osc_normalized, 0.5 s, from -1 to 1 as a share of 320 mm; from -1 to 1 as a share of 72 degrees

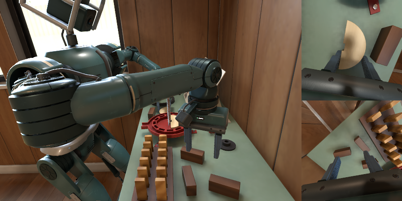R 497 -202 169, 0 1 -100, -97 26 0, 62. L 288 340 27, 4 -18 -98, -99 -16 -1, 55. Base. Camera 487 -607 480, -26 89 -38, 97 24 -10

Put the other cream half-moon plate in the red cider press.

[0.000, 0.000, 0.000, 0.000, 0.000, 0.000, -0.12, 0.006, -0.092, 0.282, 0.000, 0.000, 0.000, 0.26, 0.000, 0.000, 0.000]
